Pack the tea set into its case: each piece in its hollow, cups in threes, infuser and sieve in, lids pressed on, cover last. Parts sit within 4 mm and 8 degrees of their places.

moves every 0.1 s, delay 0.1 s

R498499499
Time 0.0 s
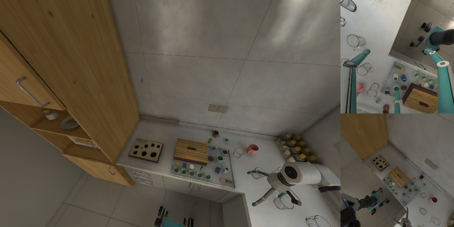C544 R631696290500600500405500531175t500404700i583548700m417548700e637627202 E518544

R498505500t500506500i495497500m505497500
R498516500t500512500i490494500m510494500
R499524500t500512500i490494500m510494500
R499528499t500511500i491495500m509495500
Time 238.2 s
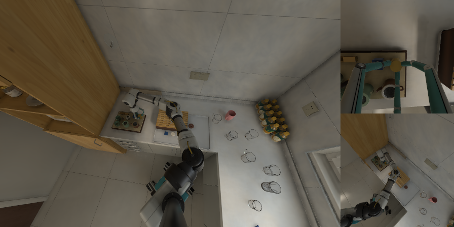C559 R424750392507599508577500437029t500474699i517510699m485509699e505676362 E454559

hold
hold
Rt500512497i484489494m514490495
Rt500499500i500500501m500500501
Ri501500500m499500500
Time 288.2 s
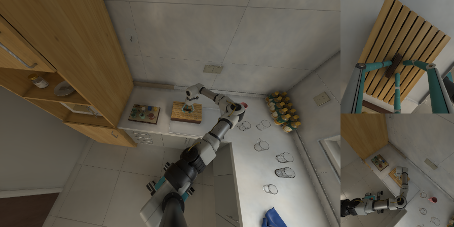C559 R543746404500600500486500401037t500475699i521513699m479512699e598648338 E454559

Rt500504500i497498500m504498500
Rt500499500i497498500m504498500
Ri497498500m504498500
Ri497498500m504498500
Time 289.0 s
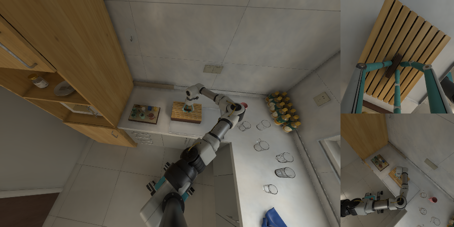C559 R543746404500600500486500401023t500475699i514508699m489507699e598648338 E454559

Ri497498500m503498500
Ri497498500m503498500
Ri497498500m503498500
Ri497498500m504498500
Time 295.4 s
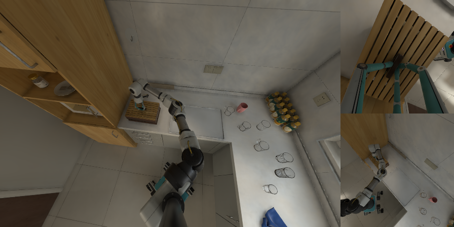C560 R431738403498600498484498401005t500480697i503501699m497501699e512676363 E454559

R501502500500499500500
R501500501
R501499502499500501500
R501499503498500501500
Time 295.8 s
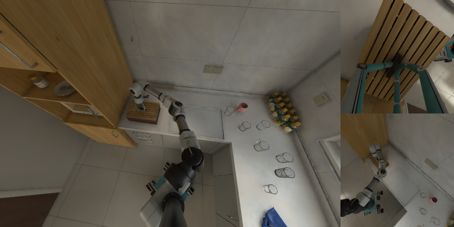C560 R431739403498600498485498401005t500480697i503501699m497501699e512676363 E454559

R501500503497500501500
R501500501497500500500
R502499500
R504498498499500501500
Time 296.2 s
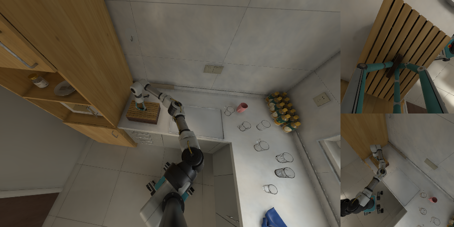C560 R431740404497600494485494401005t500480697i503501699m497501699e510676362 E454559

R505498498
R504500498
R502500498501500501500
hold
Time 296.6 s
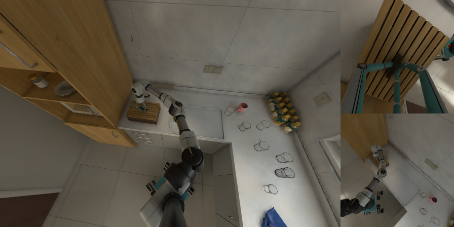C560 R432741404496600494485493401005t500480697i503501699m497501699e512677363 E454559

hold
hold
hold
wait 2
R501498498
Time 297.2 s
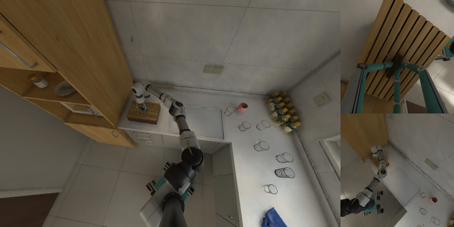C560 R432741404496600495485494401005t500480697i503501699m497501699e513677363 E454559

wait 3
R501498498500500500500t500515495i479488489m521488489
Rt500501500i500500501m500500501
Rt500499500i501500500m499500500
Rt500499500i501501500m499501500
R500499498t500499500i501500499m499500499
Rt500498499i501501499m499501499
Rt500490500i510506499m490506499
Rt500484501i519512500m478513499
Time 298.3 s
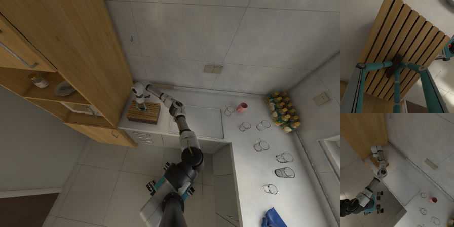C559 R432741404496600494485494401013t500476697i507503699m494503699e513677363 E454559

Rt500486502i519511500m480512500
Rt500494501m488507500
Rt500498501
Ri501501500m500501500
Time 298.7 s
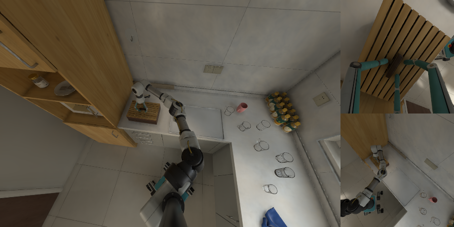C559 R432741404496600494485494401054t500462699i527515699m473515699e512677363 E454559

Rt500498500
Rt500498500
hold
Rt500498501
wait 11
Rt500497500
hold
hold
hold
Rt500498501
hold
Rt500499501
hold
hold
hold
Rt500499500
hold
hold
hold
Rt500499500
hold
hold
hold
hold
Rt500499500
hold
hold
hold
R500496499
R500491499
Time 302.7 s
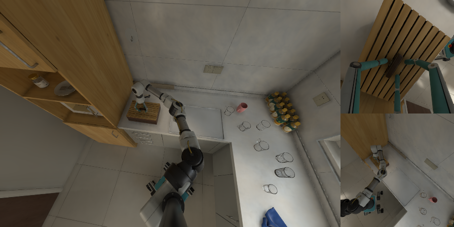C559 R432741404496600495485494401055t500460699i527515699m473516699e512677363 E454559

R500481499
R500469498t500502500
R500455498t500503500
R501443498t500505500
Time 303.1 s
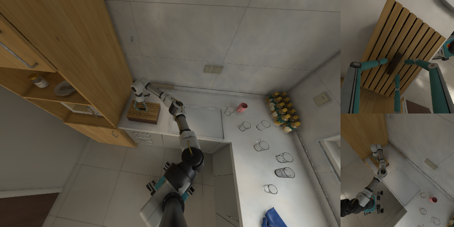C559 R432734404496600494485494401055t500461700i527515699m473516699e512674364 E454559

R500439498t500505500
R500444498t500504500
R500458498t500504500
hold
